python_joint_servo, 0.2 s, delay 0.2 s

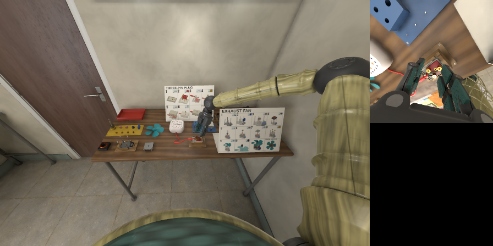R joints 116 37 43 102 122 51 103, 735 -167 92, -8 23 -97, -88 -48 -4, 41. Torso joints 702. Camera 134 -8 709, 75 -7 -66, -9 -100 0
arm.servo_j([2.027, 0.650, 0.751, 1.778, 2.130, 0.893, 1.798])
arm.gripper.move(0.041)
torso.move(0.702)

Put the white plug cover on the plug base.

arm.servo_j([1.934, 0.609, 0.838, 1.563, 2.054, 1.092, 1.101])
arm.gripper.move(0.082)
